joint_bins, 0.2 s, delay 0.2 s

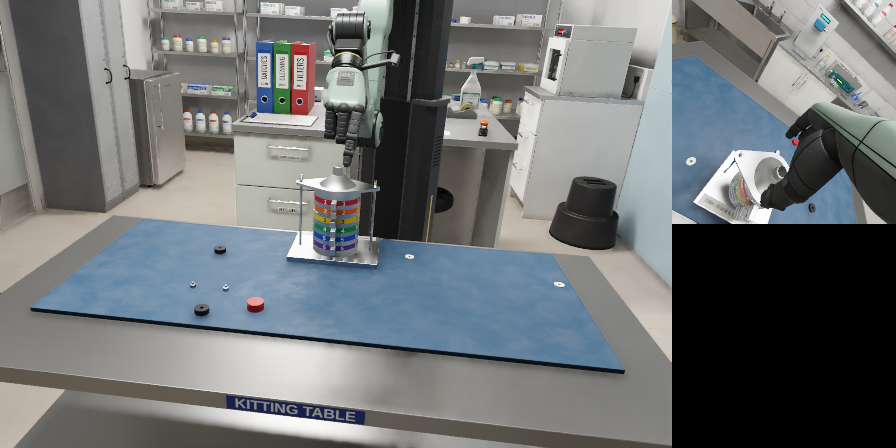R joints -23 6 139 4 -108 -4, 458 196 248, 0 0 -100, 87 50 0, 65, tips 19 0 149, 19 117 150, 8 52 90, -13 48 79. Torso joints 758. Base. Camera 1317 778 510, -75 -53 -38, -59 81 4

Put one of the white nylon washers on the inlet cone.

103 124 119 114 142 145 98 128 133 123 128 122 126 128 128 128 128 128 128 128 128 128 128
